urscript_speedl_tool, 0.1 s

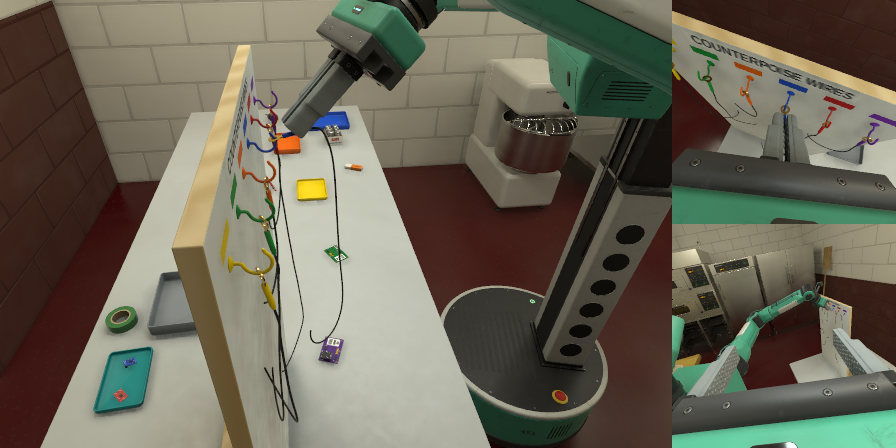R 328 -109 1113, -15 7 -99, -99 1 15, 110. L -37 160 385, -67 70 -26, -32 4 95, 3. Base. Camera 727, 0 59 80, 100 1 0

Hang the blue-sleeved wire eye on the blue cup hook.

speedl(in_tool([0.001, -0.004, 0.000, 0.00, 0.00, 0.00]), a=5) # right
rq_move(0) # right
speedl(in_tool([-0.036, -0.002, 0.018, -0.14, 0.69, -0.14]), a=5) # left
rq_move(254) # left
set_base([0.000, 0.000, 0.00])
